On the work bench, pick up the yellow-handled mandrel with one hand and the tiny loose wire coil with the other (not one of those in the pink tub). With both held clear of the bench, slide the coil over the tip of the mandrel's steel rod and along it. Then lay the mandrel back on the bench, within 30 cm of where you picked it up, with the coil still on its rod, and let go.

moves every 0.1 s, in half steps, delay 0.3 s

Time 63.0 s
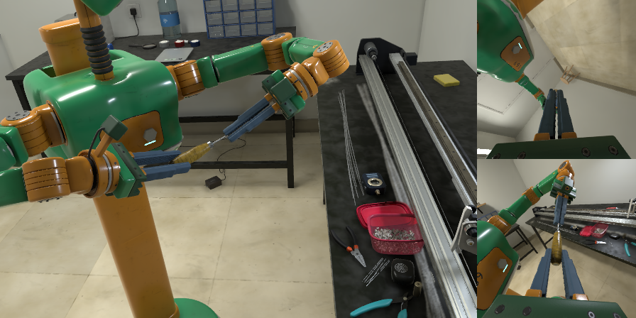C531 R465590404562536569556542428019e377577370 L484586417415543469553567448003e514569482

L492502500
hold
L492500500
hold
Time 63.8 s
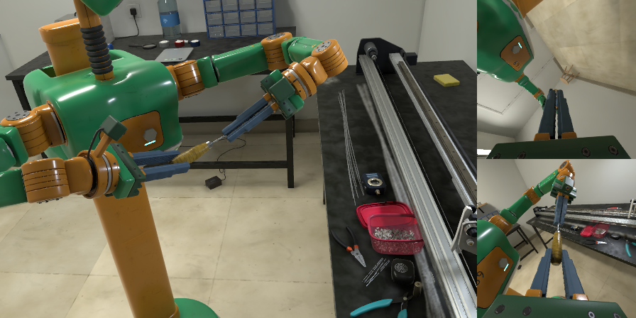C531 R464590404562536570556542429019e377577370 L483586417415543469553567448003e514569482

hold
hold
hold
L495500503
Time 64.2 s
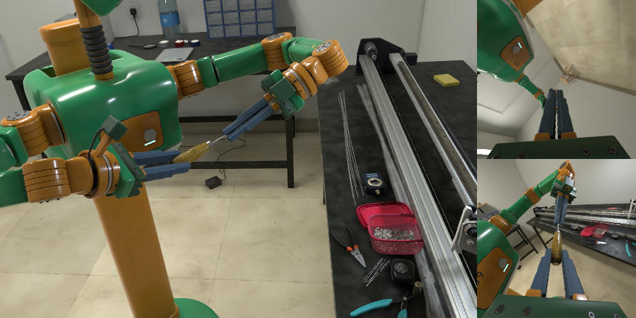C531 R465590405562536570556542429019e377577370 L483586417415543469553567448003e514569482

L495502503
L496502501
hold
L496500499
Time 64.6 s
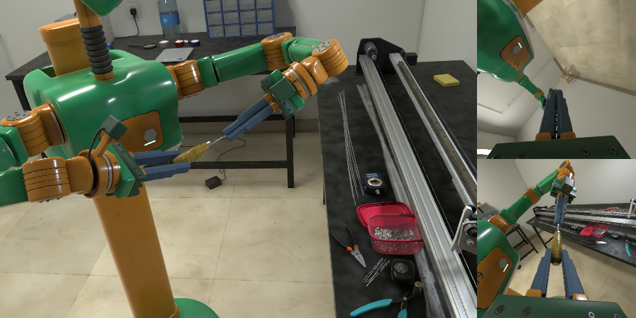C531 R465590405562536570556542429019e377577370 L483586417415543468553567448001e514569483

L496498501
hold
hold
hold
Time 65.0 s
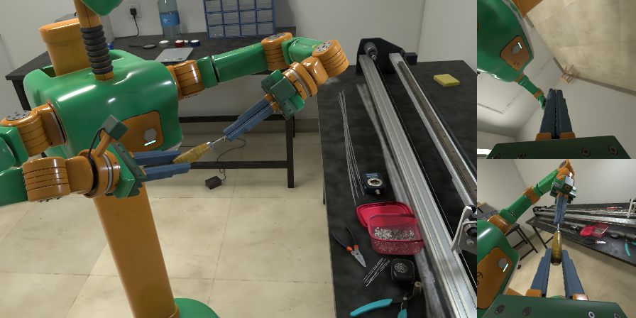C531 R465590404562537569556542428019e377577370 L483586417415543468553567448000e514569482

R502500501 L498500499501500498500
R504500499501502498500 L499502496501500496500
R506500495499504498500 L502502492500498494500
R507500496498506499500 L505502491500498494500
R507500496498506499500 L505502491500496494500
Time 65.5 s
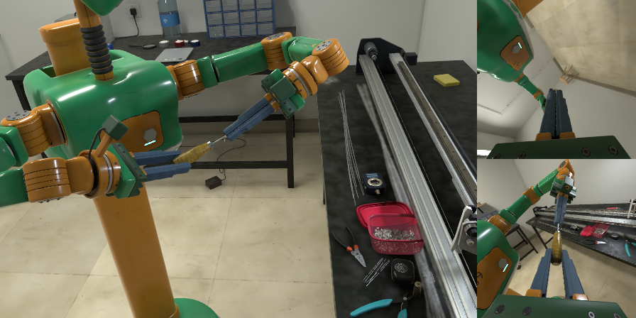C531 R465590404562536570556542428019e378577370 L484586417416544468554567449000e514569482

R507502496 L505502491500496494500
R507502496500504500500 L504502493500498494500
R505502497498504499500 L502502494499498496500
hold
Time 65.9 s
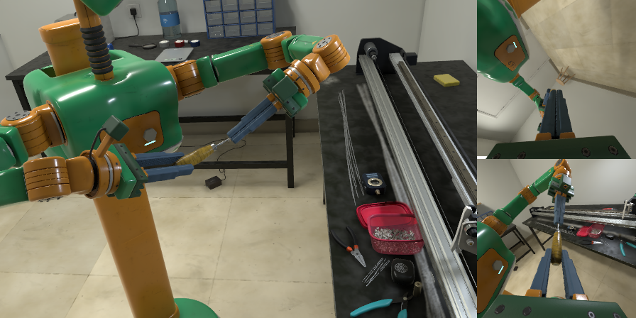C531 R467590403564537567554540426019e378577370 L485586415419548467558564450000e514568481

R501500502500502500500 L496500499
L496500501500500500500
L496500501
hold
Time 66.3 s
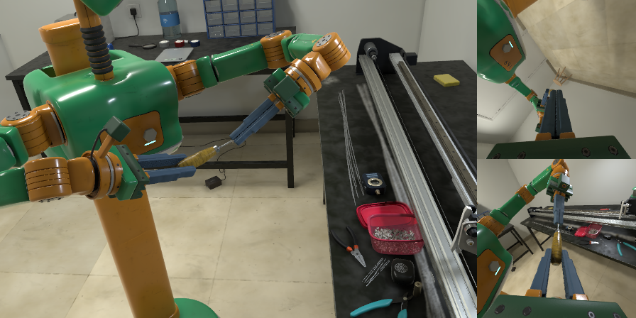C531 R467590402566537566553539425019e378577370 L487587414421550466561563451000e513567480

R502500501500502500500 L497500497501500498500
R504500499500504500500 L499500496499500496500
R507500496498504499500 L502500492500498494500
R508502494498506499500 L505502491500496494500
R510502495498506499500 L505502491500496494500
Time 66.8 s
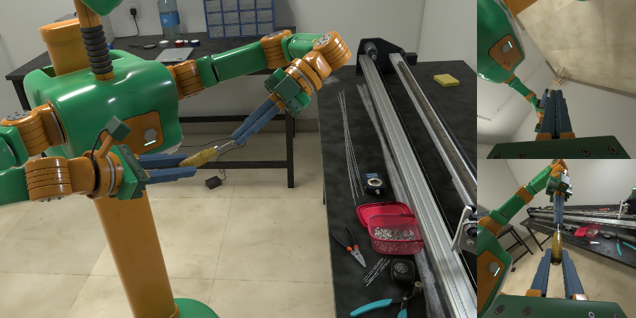C531 R468591402566538565552540424019e378577370 L487587413422552466562562452000e513567479

R509502496498506499500 L505502491500496494500
R507502496498506499500 L504502493500498494500
R505502497498506499500 L502502494499498496500
R504500499
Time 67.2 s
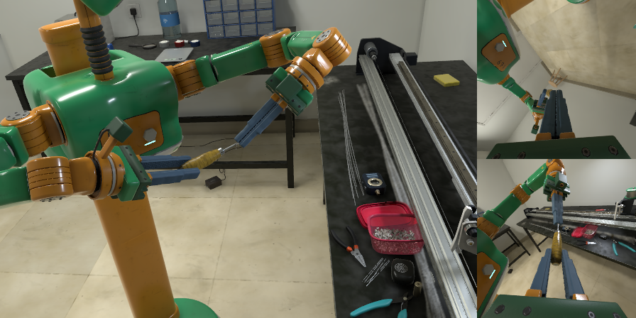C531 R470591401568538563550538422019e378577370 L489587411425555464566559454000e513566479

L496500499
hold
hold
hold
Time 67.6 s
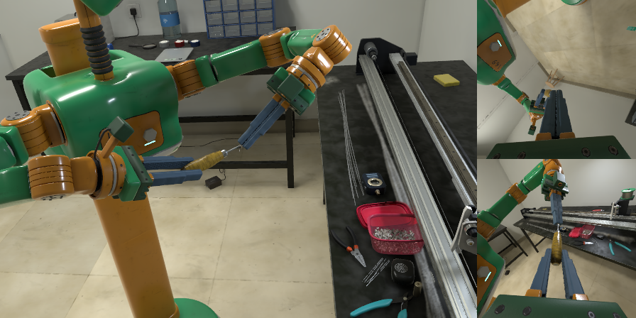C531 R471591400570539560548537421019e378577370 L490588410427558463568557455000e513565478

hold
hold
hold
hold
